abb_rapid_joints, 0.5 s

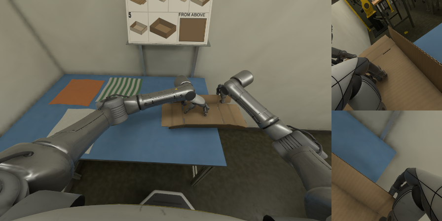R joints 40 39 -34 86 38 -73 32, 741 -296 838, -11 -1 -99, 99 8 -11, 27, tips 15 21 122, 17 81 123, 6 47 80, -11 43 72. L joints 60 15 -62 81 68 -60 -16, 620 -136 821, 0 4 -100, -9 100 4, 104, tips 9 10 133, 25 -113 135, 6 -113 135, -11 -113 132. Torso joints 720. Base. Head 5 50. Camera 131 6 1414, 64 6 -77, 9 -100 0
T_ROB_R: MoveAbsJ [39.9,38.8,-33.9,86.2,37.6,-72.9,31.5], vmax, fine, tool0;
T_ROB_R: g_MoveTo 26.8;
T_ROB_R: Set_thumb [14.8,20.8,122.2];
T_ROB_R: Set_index [16.6,80.6,123.2];
T_ROB_R: Set_middle [6.4,47.1,80.5];
T_ROB_R: Set_ring [-10.9,43.5,71.6];
T_ROB_L: MoveAbsJ [59.8,14.9,-62.2,81.4,68.2,-60.1,-16.4], vmax, fine, tool0;
T_ROB_L: g_MoveTo 103.7;
T_ROB_L: Set_thumb [8.7,10.2,133.0];
T_ROB_L: Set_index [25.0,-112.7,134.8];
T_ROB_L: Set_middle [6.4,-112.9,135.2];
T_ROB_L: Set_ring [-11.4,-113.1,131.6];
Set_torso [720.3];
Set_base [0.0,0.0,0.0];
Set_head [4.9,49.9];

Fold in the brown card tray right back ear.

T_ROB_R: MoveAbsJ [40.6,41.2,-32.4,80.8,42.8,-71.1,25.4], vmax, fine, tool0;
T_ROB_R: g_MoveTo 26.9;
T_ROB_R: Set_thumb [15.1,21.3,122.3];
T_ROB_R: Set_index [16.1,79.9,123.3];
T_ROB_R: Set_middle [6.9,47.0,80.3];
T_ROB_R: Set_ring [-10.9,43.4,71.2];
T_ROB_L: MoveAbsJ [60.2,14.3,-62.8,80.3,68.2,-60.9,-16.2], vmax, fine, tool0;
T_ROB_L: Set_thumb [9.0,10.1,132.7];
T_ROB_L: Set_index [25.0,-112.9,134.4];
T_ROB_L: Set_middle [6.4,-115.0,136.2];
T_ROB_L: Set_ring [-11.3,-113.3,131.6];
Set_base [-0.2,0.0,0.0];
